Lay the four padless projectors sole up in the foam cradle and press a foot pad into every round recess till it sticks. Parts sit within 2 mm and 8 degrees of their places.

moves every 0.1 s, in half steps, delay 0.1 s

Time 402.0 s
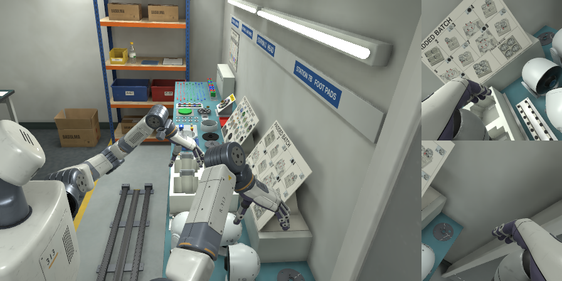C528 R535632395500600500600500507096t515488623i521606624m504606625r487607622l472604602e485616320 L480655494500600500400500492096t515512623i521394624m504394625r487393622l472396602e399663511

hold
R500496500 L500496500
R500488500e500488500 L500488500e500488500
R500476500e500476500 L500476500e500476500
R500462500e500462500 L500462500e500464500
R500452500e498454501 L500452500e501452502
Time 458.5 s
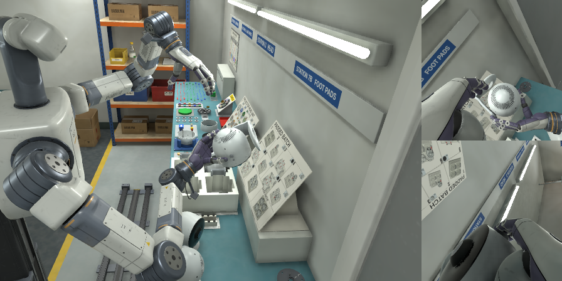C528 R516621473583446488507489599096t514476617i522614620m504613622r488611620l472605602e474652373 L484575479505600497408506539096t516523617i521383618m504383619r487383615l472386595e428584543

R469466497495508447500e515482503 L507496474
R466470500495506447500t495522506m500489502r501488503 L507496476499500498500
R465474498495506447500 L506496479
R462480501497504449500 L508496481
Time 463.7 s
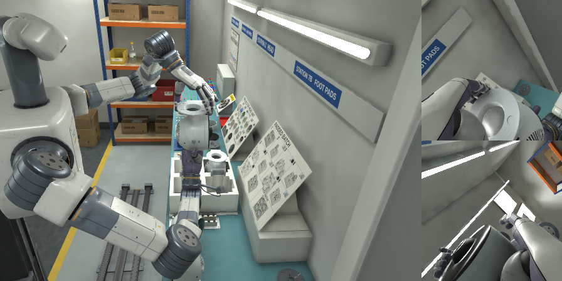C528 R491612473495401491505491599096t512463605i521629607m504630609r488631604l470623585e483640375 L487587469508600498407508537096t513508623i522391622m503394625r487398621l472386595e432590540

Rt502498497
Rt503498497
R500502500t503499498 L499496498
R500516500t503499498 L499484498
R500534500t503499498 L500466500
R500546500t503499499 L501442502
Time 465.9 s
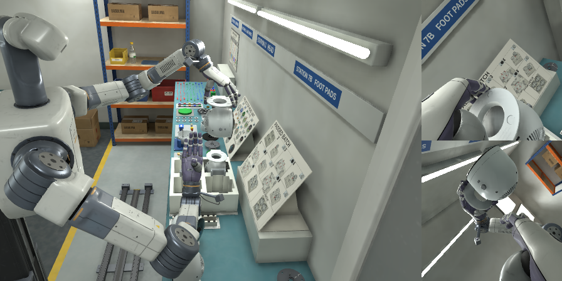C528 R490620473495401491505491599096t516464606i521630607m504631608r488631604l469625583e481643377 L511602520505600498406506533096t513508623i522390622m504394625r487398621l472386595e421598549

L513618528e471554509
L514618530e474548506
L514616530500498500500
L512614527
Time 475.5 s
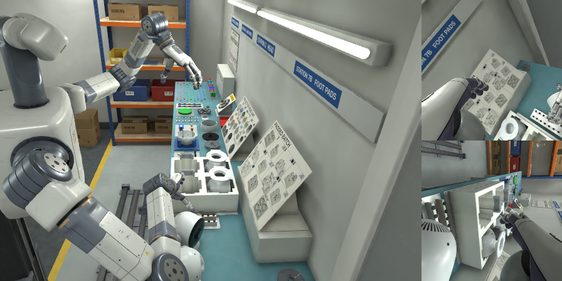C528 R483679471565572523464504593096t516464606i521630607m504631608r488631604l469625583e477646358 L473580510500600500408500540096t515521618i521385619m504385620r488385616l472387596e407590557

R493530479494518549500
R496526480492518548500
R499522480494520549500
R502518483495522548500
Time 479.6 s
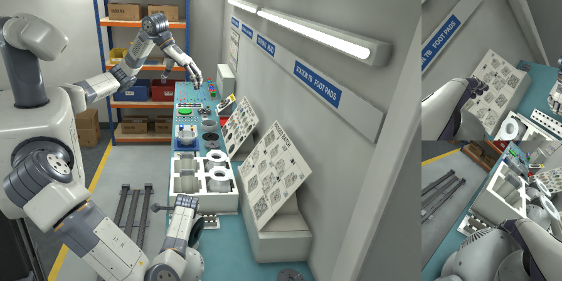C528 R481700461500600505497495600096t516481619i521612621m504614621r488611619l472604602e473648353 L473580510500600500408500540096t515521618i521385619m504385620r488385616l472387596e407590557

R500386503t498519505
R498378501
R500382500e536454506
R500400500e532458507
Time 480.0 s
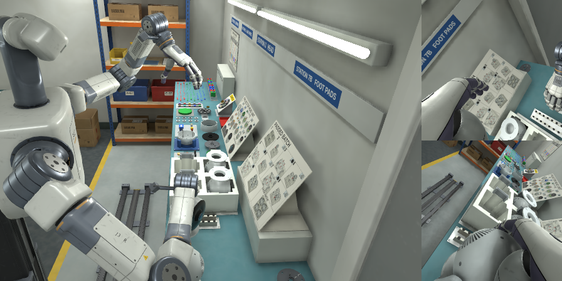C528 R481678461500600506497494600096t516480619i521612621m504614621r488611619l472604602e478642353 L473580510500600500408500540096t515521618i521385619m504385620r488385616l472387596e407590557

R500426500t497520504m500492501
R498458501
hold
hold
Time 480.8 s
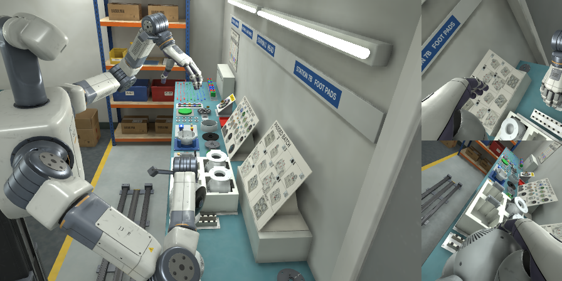C528 R481668462503600505497495600096t515482620i521612621m504614621r488612618l472604602e483636354 L473580510500600500409500541096t515522618i521384618m504384619r488384616l472387596e407590557

R488566526496494457500 L497496487499510498500
R489564527498492450500 L497498484499514498500
R492552528499492449500 L498496481499516498500
R493538526502494446500 L498496478497518500500
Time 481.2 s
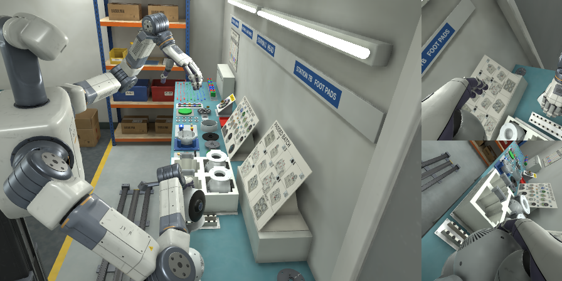C528 R480680466531595503492499600096t515482620i521612621m504614621r487611618l472604602e480642359 L473579507501600499412501548096t515523617i521383618m504383619r488383615l472386594e408590557

R496524527504494448500 L498496476497518500500
R498512525507494448500 L498496476500520500500
R502500527509494448500 L498496476500520500500
R502490527511494447500 L497496477499520498500
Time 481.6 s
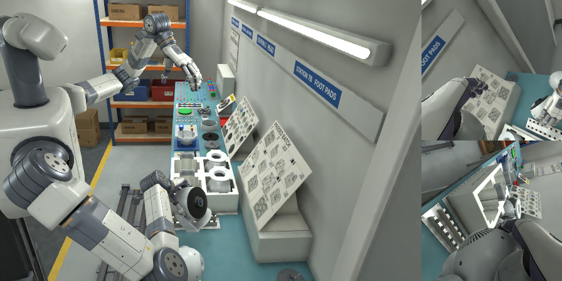C528 R481684472560580507488500599096t516482620i521613621m504614621r487611618l472604602e476649364 L473579503501600498419502559096t515523617i521383618m504383619r488383615l472386594e411590555

R502480527512494449500t496519504m501492502r501497502 L498496476499518498500
R502472524512494449500e486516514 L497496477499518498500
R502464524513496450500e487514513 L498496476497518500500
R503458523515496449500t495519504r501494502e489512512 L498496476497520500500
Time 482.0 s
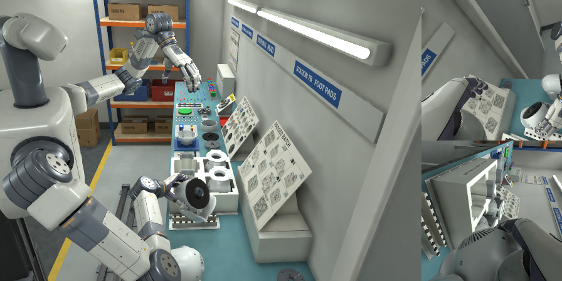C528 R482680476580558514485497599096t516481620i522613621m504615621r488611619l472604602e471653367 L472578499501600498426503567096t515523617i521383618m504383619r488383615l472386594e414590554

R504454520516496450500e489512509 L498496476499520498500
R502448519518496449500e492508506 L497496477499520498500
R500444516519496451500e494506508 L497496477499520498500
R500440513519496451500e498502507 L497496477500518500500
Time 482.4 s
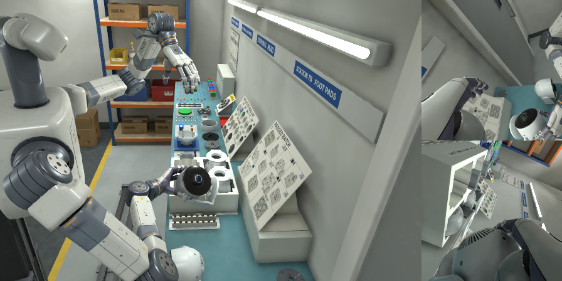C528 R483669481595523522480491598096t516481620i522612621m505614621r488611620l472604602e469655369 L472577494502600496437504577096t515523617i521383618m504383619r488383615l472386594e417591552

R499440511520496452500e501500507 L498496476500518500500
R499436508522496451500e505496509 L498496476499518498500
R498436507522496451500m499493501r501494502e508494509 L498496476497520500500
R495434504522496451500e512490508 L498496476497520500500
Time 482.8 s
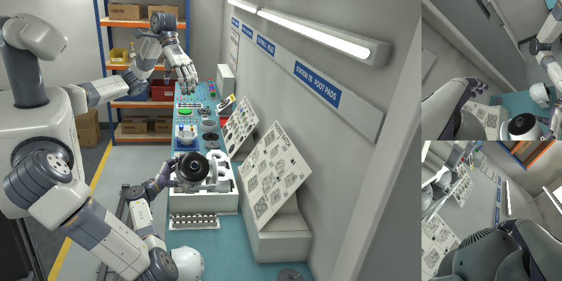C528 R483656483596490525474485595096t516481620i522612621m505614621r488611620l472604602e469656370 L471576489502600496447505584096t515523617i521383618m504383619r488383615l472386594e421591549

R494434502522496451500e516486510 L498496476499520498500
R493436501522496454500e519482510 L498496476499518498500
R492438499522494454500e522478511 L498496476500518500500
R491436495523494453500e526474510 L498494476500518500500
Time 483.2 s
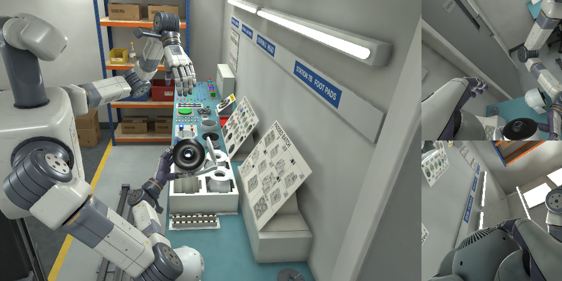C528 R482643484588458524466481592096t516481620i522612621m504614621r488611620l472604602e472653372 L471576485502600494458506591096t515523617i521383618m504383619r488383615l472386594e425591547

R491440492520494452500 L497496477499520498500
R490442490520492452500 L497496477499520498500
R488446489520492452500 L499496477497520500500
R490448488520490452500 L498496476497518500500e512492490
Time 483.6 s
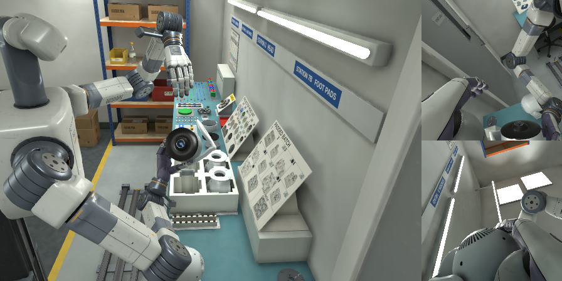C528 R479630482569430520455481587096t515481620i522612621m504614621r488611620l472604602e477648374 L471575480502600494470507595096t515523617i521383618m504383619r488383615l472386594e428591543

R491450486520490452500t495520504i499486504m500494501r501493502 L498496476499518498500e506486492
R490452485519490454500e534458510 L498496478499518498500e505484496
R492460484517490452500 L498496481500516500500e508486491
R496456483516488450500 L499494483500514500500e509488492
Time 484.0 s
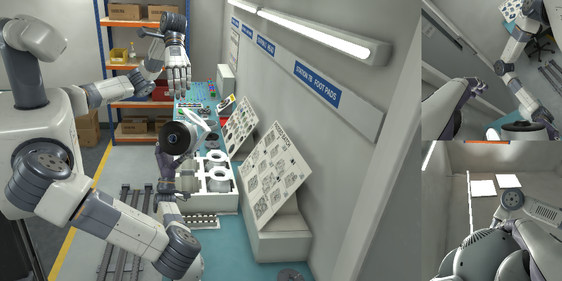C528 R476621479543411513444485582096t514481620i522612621m504614621r488611620l472604602e483641375 L471574476501600492482508598096t515523617i521383618m504383619r488383615l472386594e430589541

R498464481515488452500 L499500486500512500500
R499462480513488453500 L498498488499510498500
R500472482511488457500 L498502491
R504474486509490464500t498520504 L499498496
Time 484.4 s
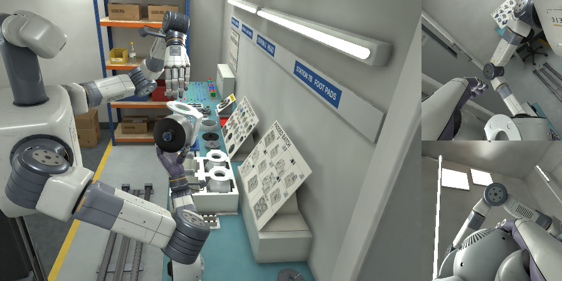C528 R474614475512401507435497576096t513481620i522612621m504615621r488611620l472604602e488631377 L470574473501600492490508599096t515523617i521383618m504383619r488383615l472386594e432587540

R504480489507494474500 L499498498498502501500
R501488494503498485500t500520504
hold
R500498500
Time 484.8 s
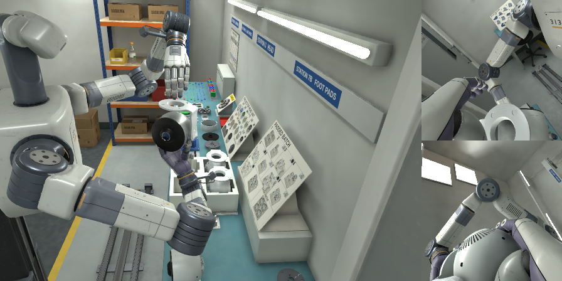C528 R474610473496400503432505573096t514481620i522612621m504615621r488611620l472604602e491624377 L470574473500600491491509599096t515523617i521383618m504383619r488383615l472386594e433587539

hold
hold
L505520506498500504500
L509538511495500507500
L509552511495500509500
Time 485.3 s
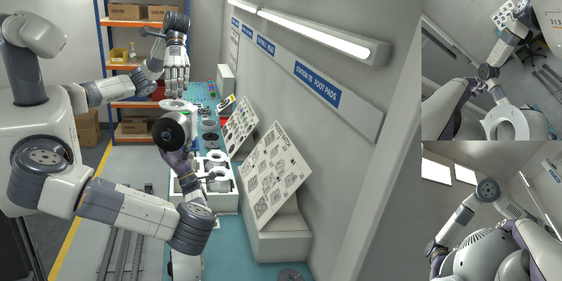C528 R474610473496400503432505573096t515482620i522612620m504615621r488611620l472604602e492624378 L470574473500600491491509599096t515523617i521383618m504383619r488383615l472386594e432588539

L506554508495500507500
L501548502
L499540496498500501500
L496522495
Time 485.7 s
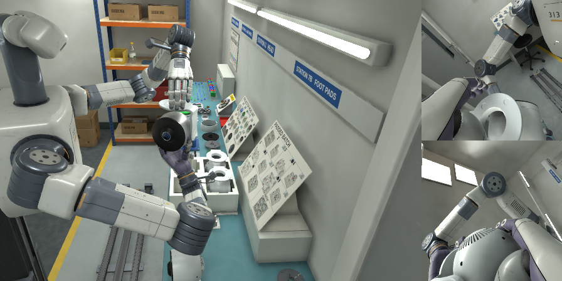C528 R474611474496400503432505573096t515482620i522612620m504615621r488611620l472604602e492624378 L472584474495599488490512599096t515523617i521383618m504383619r488383615l472386594e431596541

hold
L500500500
hold
Rt500520504i498485505r501492503
L500500500t491498501i501505503m500507504r499512504
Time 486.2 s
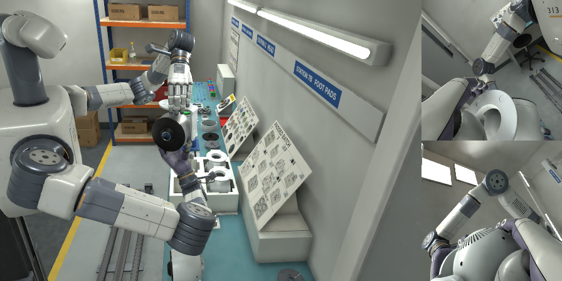C528 R474611473496400503432505573096t515482620i522612620m504615621r488611620l472604602e492624377 L471587474495599488490512599096t515523617i521383618m504383619r488383615l472386594e430598541

Lt492488505r499513504
Rt498520504m500494501r501491503 Lt494488505i501505503m500508504r500513504
Lt500485504i500506503m500509503r500510503
Lt501486503i499507503m500508502r500509503
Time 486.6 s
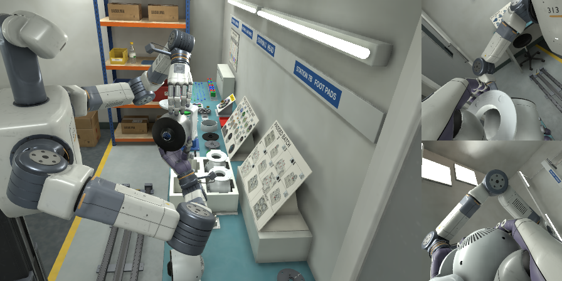C528 R474611473496400503432505573096t516482620i521613621m504615621r488611620l472604602e492624377 L471587474495599488490512599096t507515621i522388621m504391623r487395619l472386594e430598541

Lt500486502i499508503m500506502r500510503
Lt500487502i499508503m499509502
Rt496520504i499484505r502490503 Lm499510502
Li500507503m499512502r501508501
Li500509503m500512501r501507501
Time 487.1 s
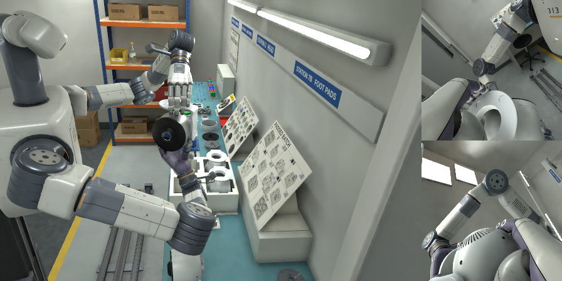C528 R474611474496400503432505573096t517482620i521613621m504615621r488611620l472604602e491624378 L471587474495599487491512599096t508510622i521394623m504395625r487397621l472386594e430598541

R499496498500500500500
hold
Rt495520504
R500498497t497517505i499488504m500496501r501493502 Lm500502500
Rt498505501i500496501m500499500r500498501
Rt500499499i500501499m500501499r500501499l500501499 Lm501504499
R500498500t500497498i500503498m500503498r500503498l500503498 Lm501506500
Rt501495497i500505497m500505496r500503497l500506496 Lm501508500
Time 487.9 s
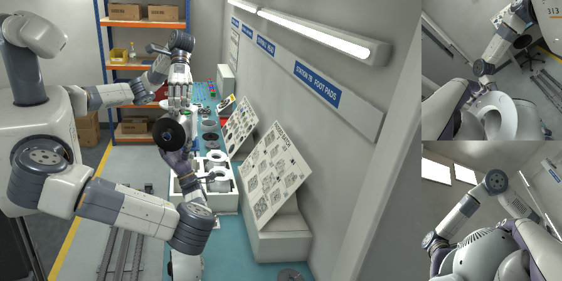C528 R474611473496400503432505573096t517481619i522614620m504616620r488612620l472604602e492624378 L471587474495599487491512599096t509510622i522394624m504395625r487398621l472386594e430598541

Rt501487491i499517487m500513489r500518486l498518485 Lm500510500
Rt501485487i499516486m500511491r500515488
Rt497490491i499510491m500509492r500510491
Rt497496495i500502498r500505495l499505494
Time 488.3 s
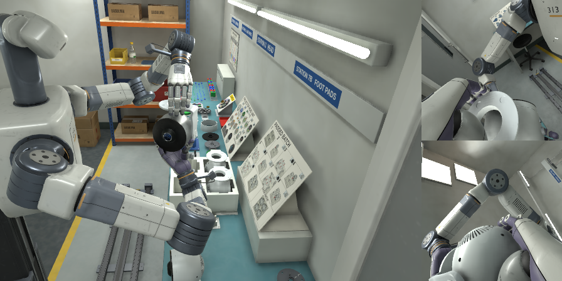C528 R474610474496400503432505573096t518471614i521625612m504625613r488623612l471616593e492624378 L471587474495599488490512599096t509511622i522394624m504396625r487398621l472386594e430598541

Ri500499501
Rl500502497
hold
hold
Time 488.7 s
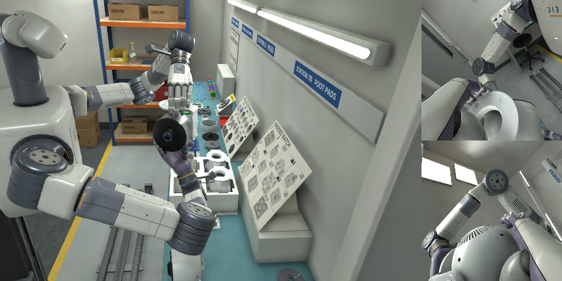C528 R474610473496400503432505573096t515464606i521630607m504631608r487631604l470623586e492624378 L471587474495599488490511599096t509511622i522395624m504396625r487398621l472386594e430598541

Rl499502497
R499502498 L500496500
R499518498 L500482500
R499534498 L500464500
R500544500 L500442500
R500542500 L498428504500496500500
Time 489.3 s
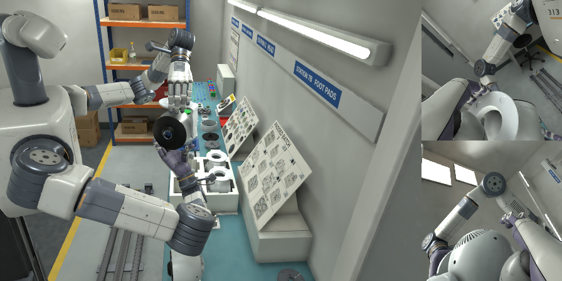C528 R474613473496400503432505573096t515464606i521630607m504631608r487631604l470623586e491626378 L472586474495599488490512599096t509511622i522395624m504396625r487398621l472386594e431596541

R500528500 L499432524500484500500
L500450547502472499500
L501474567503462500500
R497500503 L501488577503456500500
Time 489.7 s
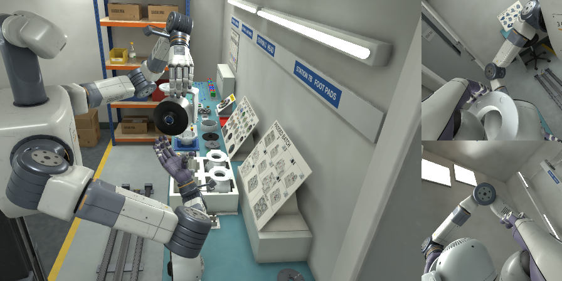C528 R474619473496400503432505573096t515464606i521630607m504631608r487631604l470623586e489629380 L472573478496599488482511598096t509511622i522395624m504396625r487398621l472386594e430589541

R498500501 L502496578503454500500e442494545
L503498576503454497500e436492545
L504498574504454499500e438496541
L501498574504454499500
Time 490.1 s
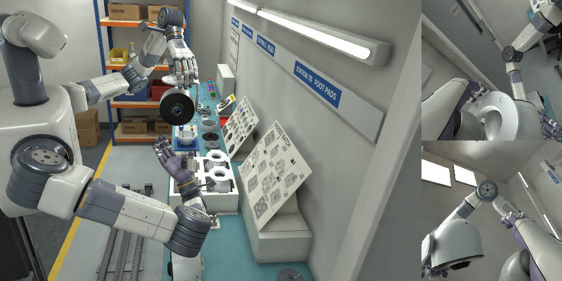C528 R474619474496400503432505573096t515464606i521630607m504631608r487631604l470623586e489629380 L472572493499599489454509588096t509511622i522395624m504397625r487398621l472386594e420587550

L503500576503454500500
L503510576504454499500
L504522577504454499500
L503536576504454499500
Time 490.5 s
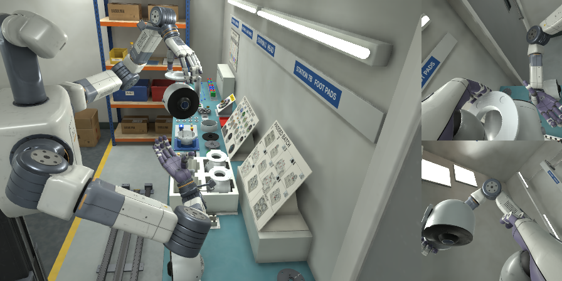C528 R474619473496400503432505573096t515464606i521630607m504631608r487631604l470623586e489629380 L473572507502600491429508570096t509511622i522395624m504397625r487398621l472386594e409587556

L503556576503454500500
L503570573503454500500
L503586573504456499500
L503594573504456499500
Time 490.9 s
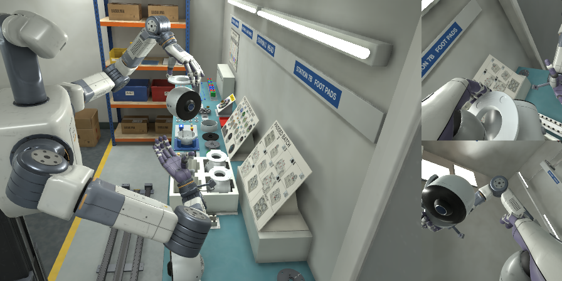C528 R474619473496400503432505573096t515464606i521630607m504631608r487631604l470623586e489629380 L474582522504600494411506546096t509511622i522395624m504397625r487398621l472386594e397592561

L503598570504458499500
L502600568504458499500
L502598566504458499500
L501598567503458500500
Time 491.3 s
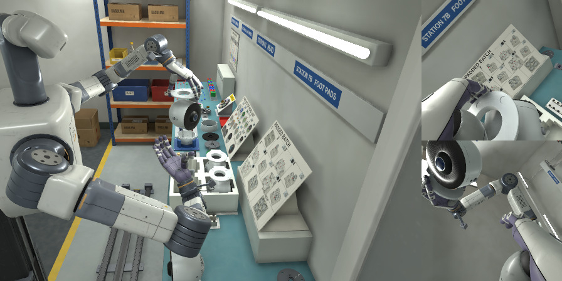C528 R474619473496400503432505573096t515464606i521630607m504631608r487631604l470623586e489629380 L475601536506600498402506519096t509511622i522395624m504397625r487398621l472386594e383598563

L503598567503458500500
L503600567504458499500e456510500
L503600567504458499500
L502600568504458499500
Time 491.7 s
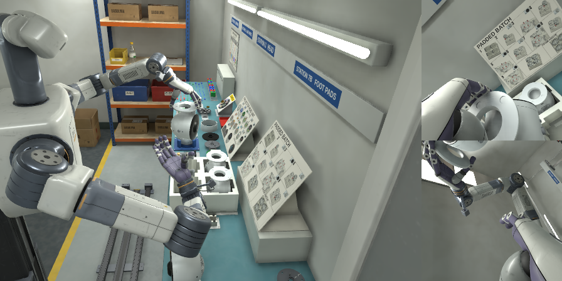C528 R474619473496400503432505573096t515464606i521630607m504631608r487631604l470623586e489629380 L475620549506600502401506491096t509511622i522395624m504397625r487398621l472386594e373602564

L504598564503460500500
L503598557503464500500
L503596544503472500500
L501592530503482500500
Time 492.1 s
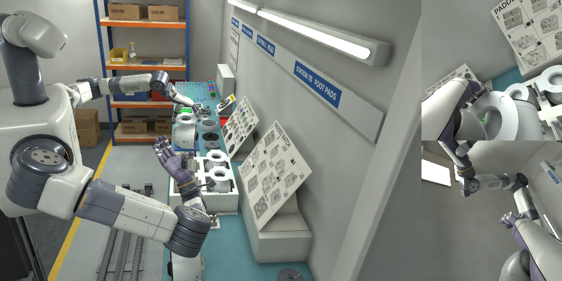C528 R474619473496400503432505573096t515464606i521630607m504631608r487631604l470623586e489629380 L476640561505600505406506465096t509511622i522395624m504397625r487398621l472386594e369605563

L501584514502490499500
L499578506
L500566500502498499500
L500550500
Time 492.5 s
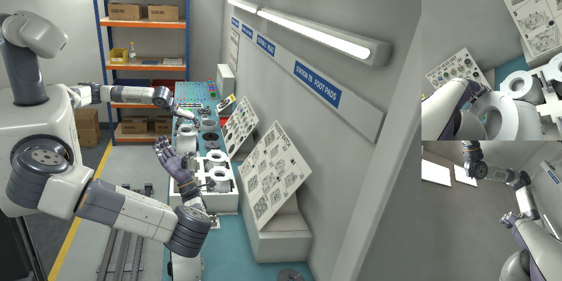C528 R474619473496400503432505573096t515464606i521630607m504631608r487631604l470623586e489629380 L476657565504600506410506457096t509511622i522395624m504397625r487398621l472386594e369610562

L500528500
L499512498
hold
hold
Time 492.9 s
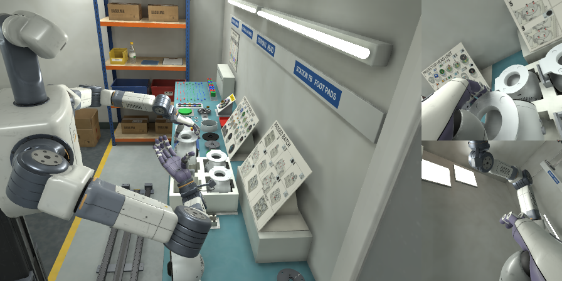C528 R474619473496400503432505573096t515464606i521630607m504631608r487631604l470623586e489629380 L476664566505600506410507457096t509511622i522395624m504397625r487398621l472386594e369612561

hold
hold
L503508497
L506518498499500498500
L503528497
